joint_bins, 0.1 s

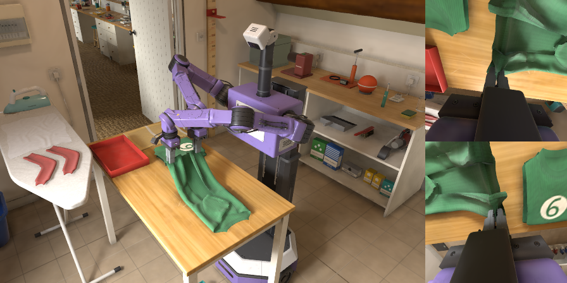R joints 137 45 52 137 -49 -78 101, 342 -137 937, 5 1 -100, -2 -100 -1, 8. L joints 113 -13 65 63 -31 -89 -88, 491 -138 937, 4 0 -100, 2 100 0, 8. Torso joints 702. Base. Camera 1105 968 1763, -53 -68 -50, -79 61 0

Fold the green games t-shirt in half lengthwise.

132 125 131 126 135 124 130 20 132 130 130 130 131 125 129 19 128 128 128 128
